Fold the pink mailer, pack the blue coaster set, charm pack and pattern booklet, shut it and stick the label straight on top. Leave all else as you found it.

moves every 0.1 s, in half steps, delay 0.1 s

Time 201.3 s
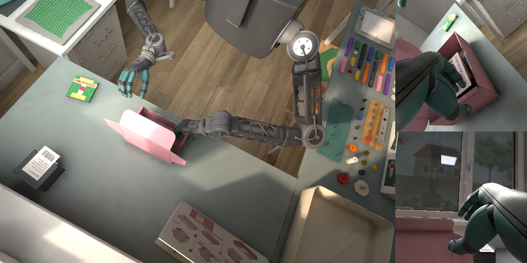C569 R469695354496549413438431464049t515515624i521579626m504579625r488579622e456703488 L519735331490598482591502460032t515477624i521430625m503430625r488430622e634699323

R443524528499502464500 L522478501520474515500
R443526526499500464500 L522478499520472515500
R444528520499500462500 L520478497520474515500
R443530512499502462500 L520476495521474517500
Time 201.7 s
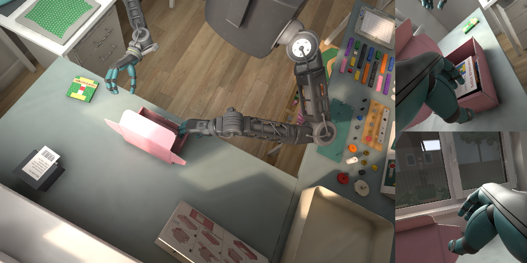C569 R458700360509548413421451465049t515515624i521579626m504579625r488579622e454695499 L523730331482598494596517480050t515485624i521421625m503421625r488420622e643697325

R443528496499502464500 L521476493521474517500
R445528482499500464500 L521478493521474517500e548474513
R449524467499500462500 L519480491521474517500
R452522462499502462500 L519478489520474515500
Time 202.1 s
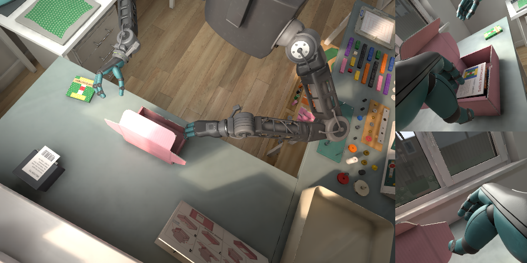C569 R446707358522542412410475465049t515515624i521579626m504579625r488580622e453692500 L527725330470595505595530503050t515486624i521421625m503421625r488420622e654692328

R465516469499502464500e486498470 L518478487520474515500
R477512479499500466500 L518480487521474517500
R489506492499500480500 L518482487523474517500
R498502498 L518482485522474515500
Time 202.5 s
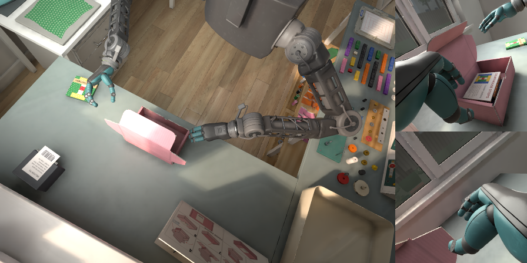C569 R439710352532534412406499466049t515515624i521579626m504579625r488580622e451692494 L531720327457589512588539527050t515486624i521421625m503421625r488420622e663687332

L518482483520474515500
L516482482521474517500
R498500500500500500500 L513484480521472517500
L513484480520472515500
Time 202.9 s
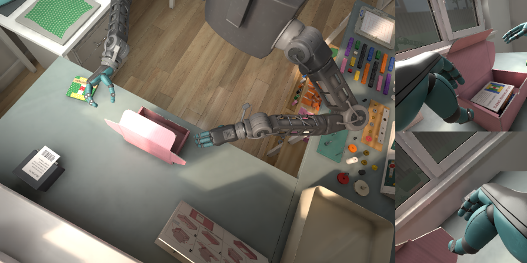C569 R440710352532534411406500466049t515515624i521579626m504579625r488580622e450692493 L534715324443581516575543550050t515486624i521421625m503421625r488420622e669685337

L513484480520474515500
L511486478521474517500
L509488477521472517500
L507490475520472515500
